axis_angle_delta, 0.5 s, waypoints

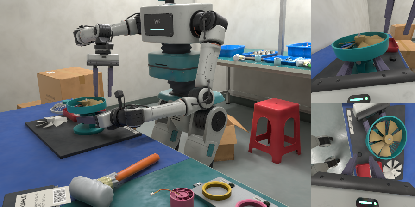R 437 -25 132, 16 11 -98, 93 -34 12, 44. L 543 16 63, 24 -96 -16, -97 -24 0, 59. Base. Camera 1099 1180 463, -59 -76 -27, -78 62 -5

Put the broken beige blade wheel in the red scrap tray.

right position: 7.2 3.5 4.6; rotation: 0.41 -0.19 -0.89 33.0; gripper: 4.4
left position: 0.0 0.0 -0.2; rotation: 0.78 0.62 -0.11 0.3; gripper: 4.9
